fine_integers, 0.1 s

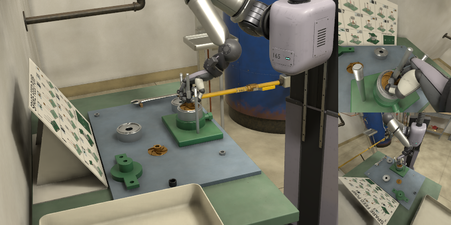R 426 -112 108, 47 17 -87, 30 -95 -2, 7, tips 15 26 90, 15 52 92, 5 38 53, -8 36 47. Base. Camera 1228 890 658, -53 -74 -41, -79 61 -8
42640,-11242,10803,-29128,-4410,-7709,679,1526,2553,9005,1476,5233,9187,537,3751,5261,-837,3579,4702,0,0,0

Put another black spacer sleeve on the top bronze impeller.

42545,-11185,10937,-29138,-4418,-7715,841,1526,2353,9005,1476,5333,9187,538,3753,5252,-835,3582,4694,-27,-12,0
